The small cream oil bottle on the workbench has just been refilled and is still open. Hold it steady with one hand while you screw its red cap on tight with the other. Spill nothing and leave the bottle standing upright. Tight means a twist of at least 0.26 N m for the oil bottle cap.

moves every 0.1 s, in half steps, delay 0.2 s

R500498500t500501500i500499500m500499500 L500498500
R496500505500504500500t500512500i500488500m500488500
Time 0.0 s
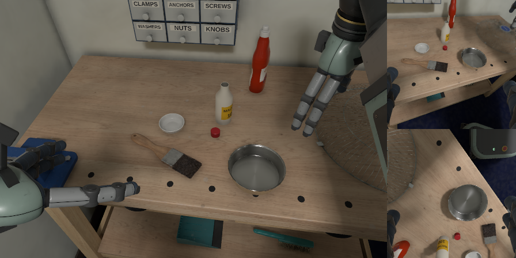C547 R554595352500600500430500429126t500425646i512574647m488574647e555545329 L457585310548556568585489449126t500575645i512426647m488426647e443558251

R490504512500508500500
R479512529500518500500t500510499i500490499m500490499
R466522549500530500500t500507499i500490499m500490499 L498500499
R450536569500546500500t500506500i500489500m500489500
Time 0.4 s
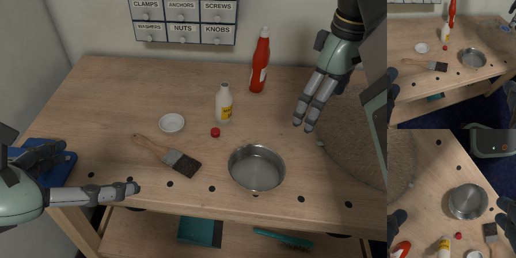C547 R553596354500600500427500432107t500437646i512561647m488561647e554545331 L457585310548556567585489449126t500575645i512426647m488426647e444557251

R432550587500560500500t500506500i500488500m500488500
R419564598500568500500t500506500i500488500m500488500
R409574601500572500500t500507500i500488500m500488500
R406582598502572501500t500508500i500488500m500488500
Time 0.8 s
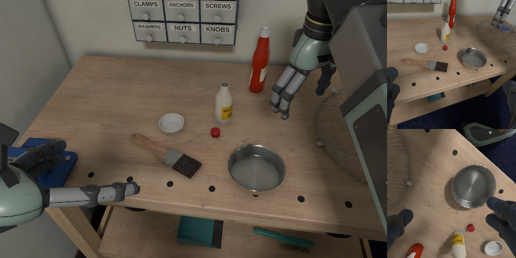C547 R544603366500600500410500455087t500444646i512548647m488548647e547550343 L457585310548556568585489449126t500575645i512426647m488426647e443558251

R402586591502572501500t500509500i500490500m500490500
R402592583502570501500t500509500i500495500m500495500
R402598576502568501500t500509500i500496500m500496500
R403604566502564501500t500509500i500498500m500498500
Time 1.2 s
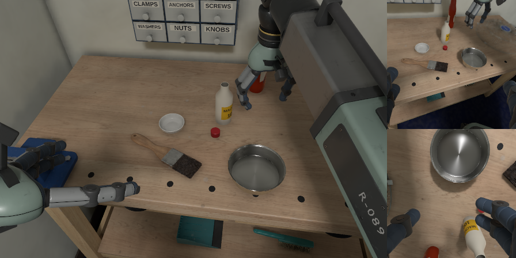C547 R528617382500600499400500494065t500454646i512536647m488536647e534561358 L457585310548556567585489449126t500575645i512426647m488426647e443558251

R407610559502560501500t500503500i500496500m500496500
R417606545502552501500t500513498i500488498m500488498
R432598535502542501500t500506499i500496499m500496499
R452580522501530502500t500516497i500491498m500491498
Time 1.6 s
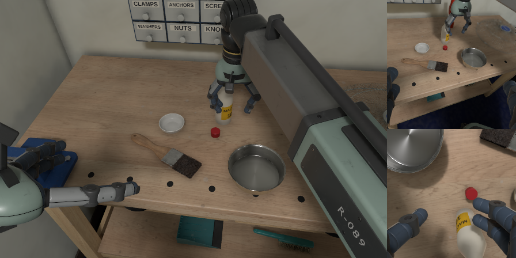C547 R513635392501600500404501528051t500463645i512531646m488531646e521575368 L457585310548556567585489449126t500575645i512426647m488426647e443558251

R472558511501518502500t500497501i500507501m500507501
R486536504i500507501m500507501
hold
hold
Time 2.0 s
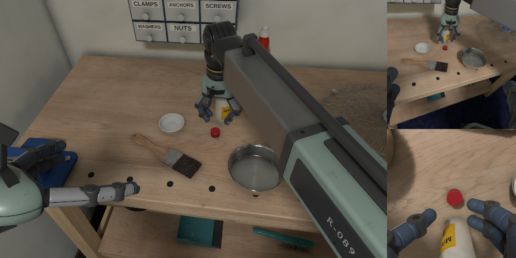C547 R507646395500600500409500541046t500468645i512531646m488531646e516584371 L457585310548556567585489449126t500575645i512426647m488426647e443558251

R501498498500500500500
R501498498
hold
hold
hold
R500496500
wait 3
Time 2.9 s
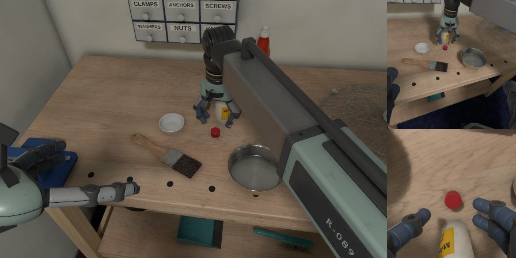C547 R507647395500600500409500541052t500465646i512534646m488534646e515585371 L457585310548556567585489449126t500575645i512426647m488426647e443558251

Rt500501500i500499500m500499500
R498504499t500505500i500495500m500495500
R498510499
R498524499t500505500i500495500m500495500
R498536499t500505500i500495500m500495500
R499546498t500505500i500495500m500495500
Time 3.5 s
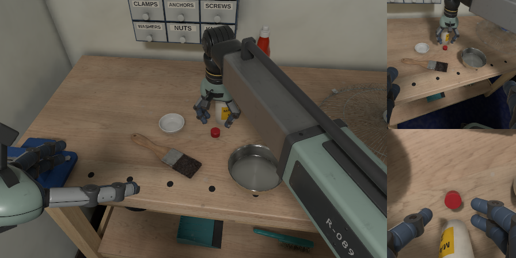C547 R507648395500600500409500541044t500469646i512530646m488530646e515586371 L457585310548556567585489449126t500575645i512426647m488426647e443558251

R499550498t500505500i500495500m500495500
R499540498t500505500i500495500m500495500
R498528499t500505500i500495500m500495500
R498514499t500505500i500495500m500495500
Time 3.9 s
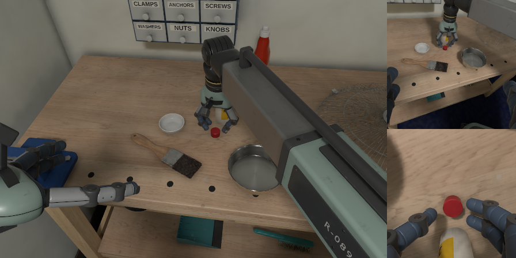C547 R507655395500600500409500541033t500475646i512525646m488525646e515593371 L457585310548556567585489449126t500575645i512426647m488426647e443558251

Rt500505500i500496500m500496500
R500500500t500505500i500496500m500496500
Rt500501500i500495500m500495500
Rt500504498i500498499m500498499
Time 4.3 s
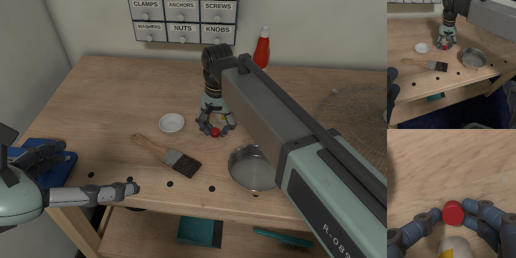C547 R506658395500600500409500541022t500480646i512520647m488520647e515594371 L457585310548556567585489449126t500575645i512426647m488426647e443558251

Rt500510496i500494498m500493498
Rt500517493i500490496m500489496
Rt500518493i500488496m500488496
Ri500487495m500487495 L503500503502500499500t500488500i500512500m500512500
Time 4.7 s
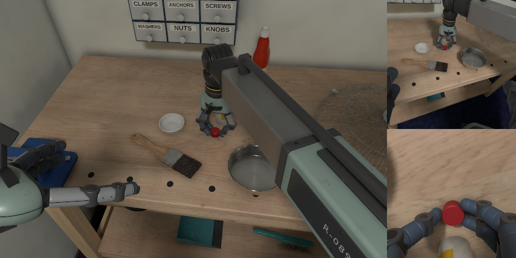C547 R507658395500600500409500541020t500482645i512519646m488519646e515594371 L457585310548556567585489449126t500575645i512426647m488426647e443558251

R500494500m500486495 L512504510504502499500
R500488500500496500500 L526510524513502497500t500489500i500511500m500511500
R499480502500494500500 L546518544522504496500t500493499i500510499m500510499
R499468502498488499500 L565530566533502493500t500494500i500511500m500511500
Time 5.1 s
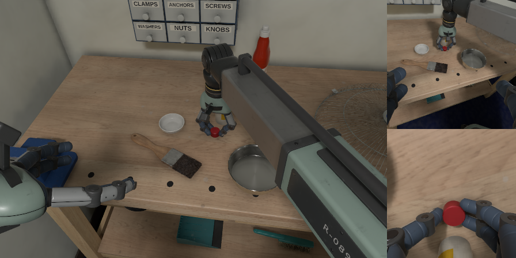C547 R507657395500600500409500540019t500483645i512518646m488519646e515594371 L458585312549554568585490448109t500563646i512438647m488438647e444559252

R499452504498482499500 L583540588540502490500t500494500i500511500m500511500
R500430506498472499500 L591550605545496488500t500494500i500505500m500505500
R500408508498462499500 L592558615543490487500t500493500i500505500m500505500
R503386511498448499500 L585570619539484488500t500492500i500504500m500504500
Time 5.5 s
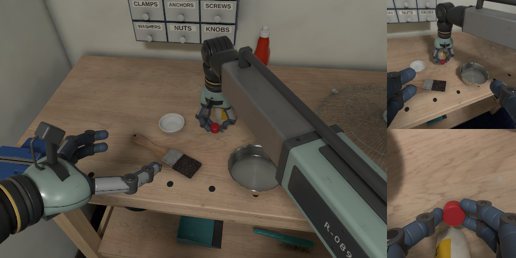C547 R506651395500600499405500532019t500483645i512518646m488519646e515589372 L470591325552538577584497445090t500556646i512449647m488449647e453571257

R505372512498436499500 L576580623530480490500t500499500i500504500m500504500
R507366512500426500500 L567588623523478492500t500488500i500513499m500513499
R509370511500422500500 L559596623514478494500t500498500i500501500m500501500
R509378511500420500500 L555600621507478496500t500491500i500506500m500506500
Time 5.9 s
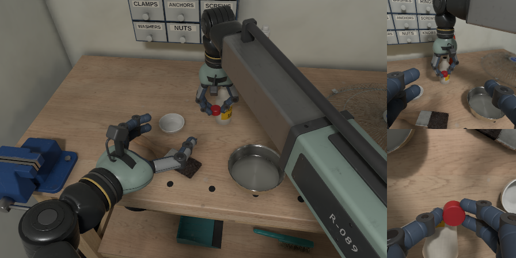C547 R507632397500600499400500500019t500483645i512518646m488519646e515573374 L483602345546519587588501453077t500549646i512455647m488455647e465589269

R511386511500420500500 L554604619502480499500t500503499i500494500m500494500
R511396511500420500500 L556604620500484500500
R513406512500420500500 L558604620498486501500t500504500i500495500m500495500
R513416512500420500500 L560600621496488501500
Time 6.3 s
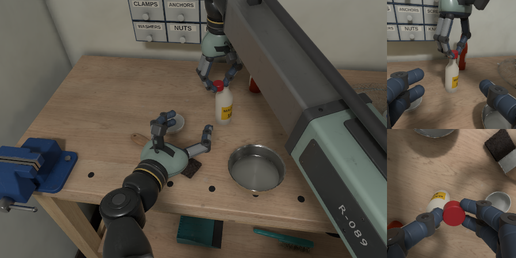C547 R509613399500600499410500457019t500483645i512518646m488519646e516557376 L492618364537515592593501463074t500546645i512455646m488455646e475604284

R513424512500420500500 L562596619494492500500
R511432513500420500500 L562586611496494501500
R510442515502420501500 L557572599496496501500
R510456517502420501500 L547556578
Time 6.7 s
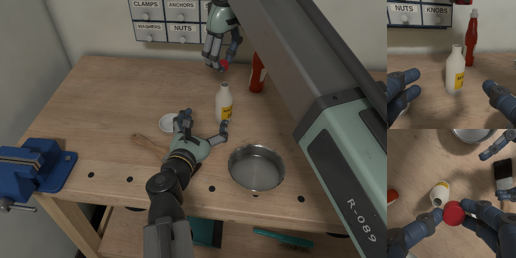C547 R511601402500600500437500423019t500483645i512518646m488519646e518546379 L501634384532517593595500467078t500548646i512453647m488453647e485617303

R511474522502420501500 L532538555
R509504526500420500500 L522520533
R507538533500422500500 L510508517
R505570535500434500500
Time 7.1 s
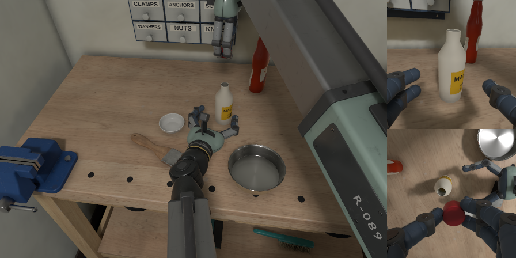C547 R513596405500600501476501403019t500483645i512518646m488519646e520542382 L508642395531519593595500469078t500548646i512453647m488453647e491623314

R502588530500454500500
R498584520500474500500
R497566510500488500500 L499498498
R497542503
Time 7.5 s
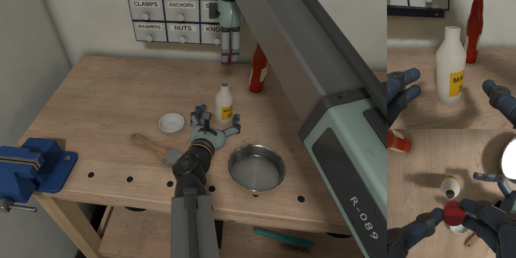C547 R514608410500600500507500400019t500483645i512518646m488519646e520552386 L509643396531519593595500469078t500548646i512453647m488453647e491624315

hold
hold
hold
hold
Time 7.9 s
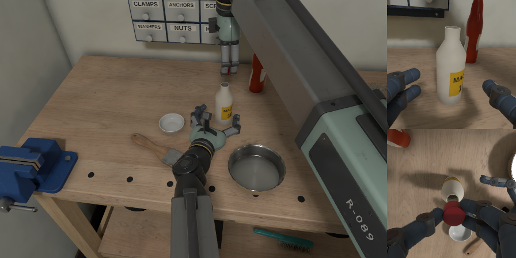C547 R513614411500600500509500400019t500483645i512518646m488519646e520557387 L508643395531519593595500469078t500548646i512453647m488453647e491624314

hold
hold
L499496498
L499494498
hold
Rt500515494
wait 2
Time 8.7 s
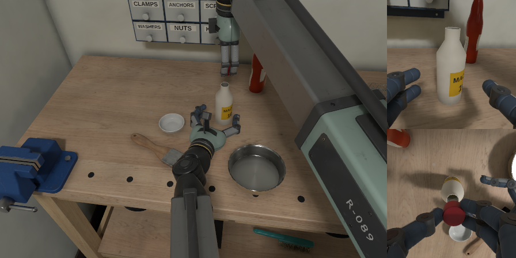C547 R513614411500600500508500400019t500483645i512518646m488519646e520557387 L508642395531519593595500469078t500548646i512453647m488453647e491623314

R499498498 L501500504t500495500i500505500m500505500
R499500498 L502502515
R498504499 L508506531i500505500m500505500
R498508499 L514510547t500496500i500505500m500505500
R498510499 L519512559t500498500i500502500m500502500
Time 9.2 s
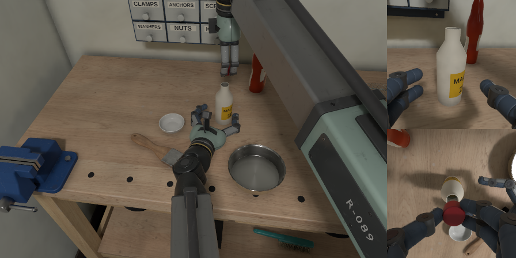C547 R513614411500600500508500400019t500483645i512518646m488519646e520557387 L509643397531519593595500469070t500544646i512458647m488458647e491624316

R498510499 L518512561t500486498i500510499m500510499
R498508499 L515508552t500495500i500504500m500504500
L511504536t500485498i500512499m500512499
L507502521t500506500i500497500m500497500
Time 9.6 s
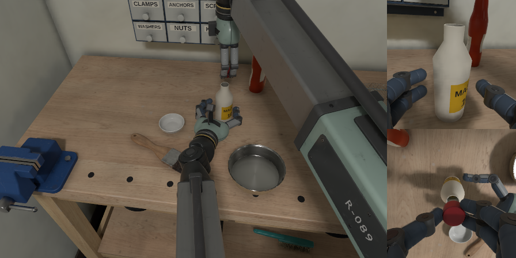C547 R513616411500600500508500400019t500483645i512518646m488519646e520559387 L512645407531519593595500468053t500535645i512465646m488465646e494626326

R499498498
R499498498 Lt500510501i500493501m500493501
Lt500504500
Lt500501500m500499500
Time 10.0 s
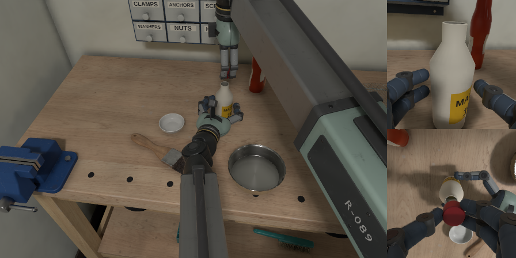C547 R513616411500600500508500400019t500483645i512518646m488519646e520559387 L513646410531519593595500469060t500539645i512463646m488462646e495627329

Rm500485494
Lt500488501i500512500m500512500
Lt500488500m500512500
L499496498t500492500i500507500m500506500
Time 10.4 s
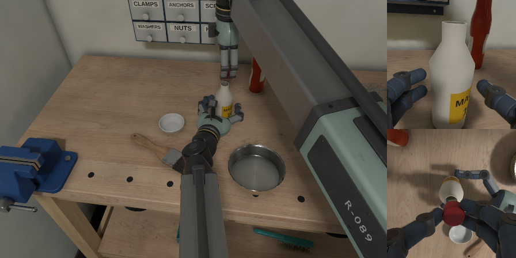C547 R513616411500600500508500400019t500482645i512518646m488519646e520559387 L513646410531519593595500469059t500538645i512463647m488463647e495627329

Lt500495499i500504499m500504499
Lt500484495i500511497m500511497
Lt500474491i500519494m500520494
Lt500474490i500519494m500520494
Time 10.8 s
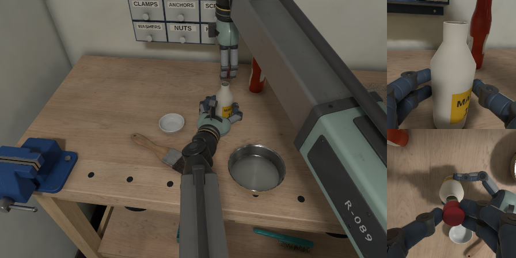C547 R513616411500600500508500400019t500482645i512518646m488519646e520559387 L513646410531519593595500469045t500531645i512470647m488470646e495627328

Lt500472490i500522494m500523494
hold
Li500522494
hold
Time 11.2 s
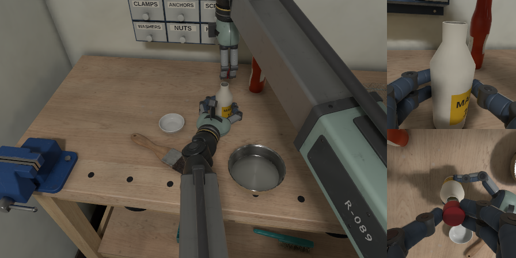C547 R513616411500600500508500400019t500482645i512518646m488519646e520559387 L513646410531519593595500469042t500530645i512471646m488471646e495627328

hold
R499504498
R498510499
R498524499
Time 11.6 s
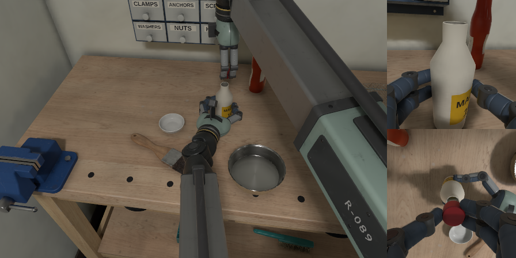C547 R513616411500600500508500400019t500482645i512518646m488519646e520559387 L513646410531519593595500469042t500530645i512471646m488471646e495627328

R496534499
R499536498
R499532498
R499524498
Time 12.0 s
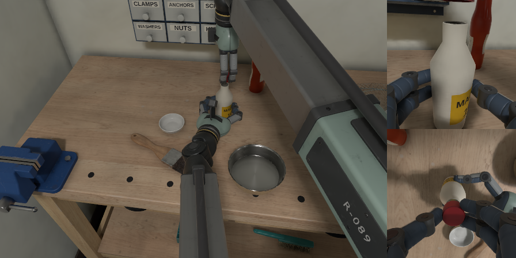C547 R513621411500600500508500400019t500482645i512518646m488519646e520563387 L513646410531519593595500469042t500530645i512471646m488471646e495627328

R499520498
R499516498
R499510498
hold
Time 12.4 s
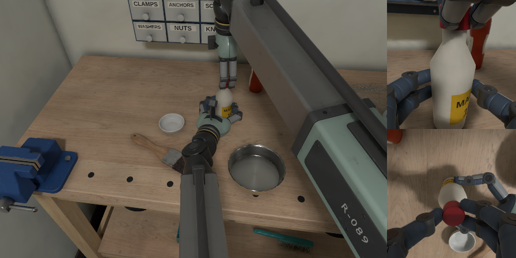C547 R513625411500600500508500400019t500482645i512518646m488519646e520567387 L513646410531519593595500469042t500530645i512471646m488471646e495627328

hold
R499502498500516500500
R499502498500536500500
R501502498500574500500
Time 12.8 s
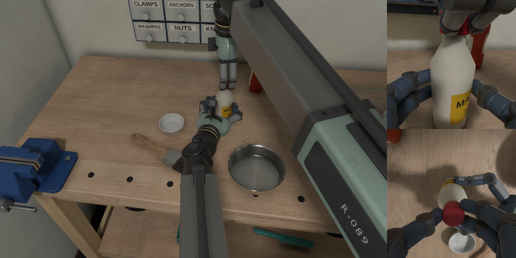C547 R513626411500600500507500400019t500482645i512518646m488518646e520567387 L513646409531519593595500469042t500530645i512471646m488471646e495627328

R501502498500606500500
R501502498500634500500
R501502496500648500500
R499502496500656500500
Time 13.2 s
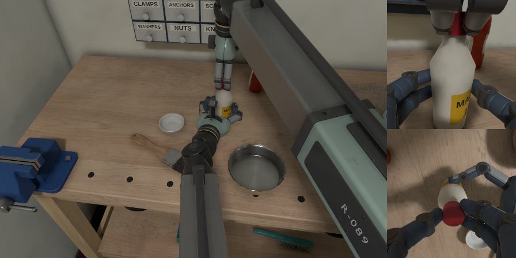C547 R513626411500600500460500408019t500482645i512518646m488518646e520567387 L513646410531519593595500469042t500530645i512471646m488471646e495627328

R499502496500658500500
R499502496500660500500
R499502496500660500500
R497502495500660500500
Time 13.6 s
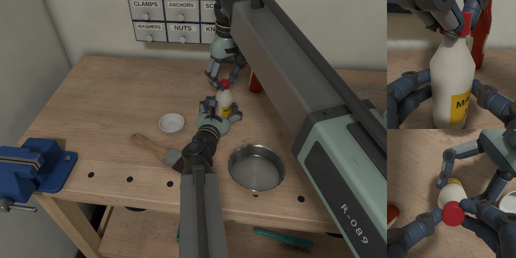C547 R513626411500600500404500471019t500482645i512518646m488518646e520567386 L513646410531519593595500469042t500530645i512471646m488471646e495627328

R497502495500660500500
R497502495500660500500
R497502497500660500500
R495502496500658500500
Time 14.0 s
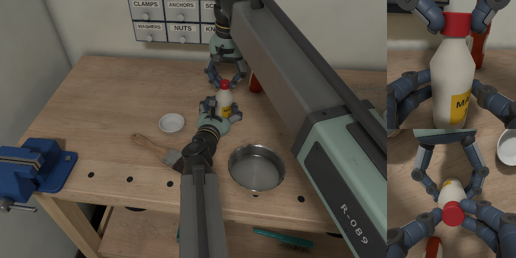C547 R513626410500600500416500555019t500482645i512518646m488518646e520568386 L513646410531519593595500469042t500530645i512471646m488471646e495627328

R495502496500658500500
R494502498500658500500
R496502499500660500500
R496502499500660500500
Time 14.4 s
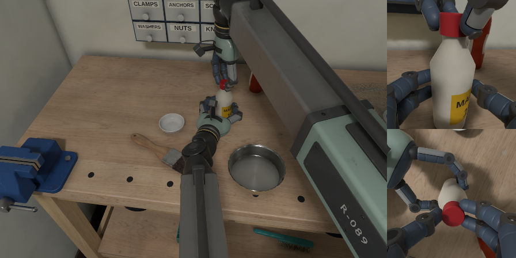C547 R513626410500600500488500599019t500482645i512518646m488518646e519568386 L513646410531519593595500469042t500530645i512471646m488471646e495627328

R496502499500660500500
R496502499500660500500
R498502501500660500500
R498502501500660500500
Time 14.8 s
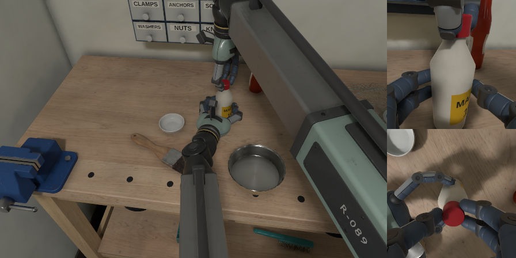C547 R512626410500600500569500573019t500482645i512518646m488518646e519568386 L513646409531519593595500468042t500530645i512471646m488471646e495627328

R498502501500660500500
R499502502500658500500
R500502500500658500500
R500502500500654500500
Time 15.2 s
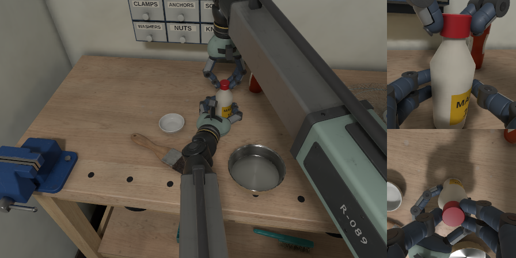C547 R512627411500600500600500494019t500482645i512518646m488518646e519568387 L513646410531519593595500469042t500530645i512471646m488471646e495627328

R500502500500646500500
R500500500500620500500
R501500498500588500500
R501500498500552500500
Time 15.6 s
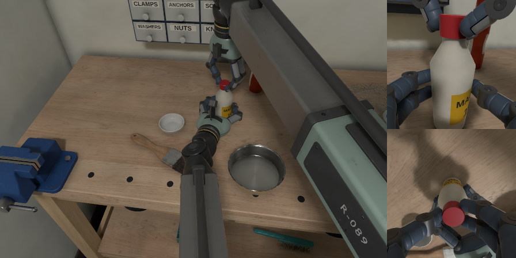C547 R513627411500600500565500424019t500482645i512518646m488518646e520568387 L513646409531519593595500469042t500530645i512471646m488471646e495627328

Ri500489497m500486495
R499500498501510498500
hold
hold
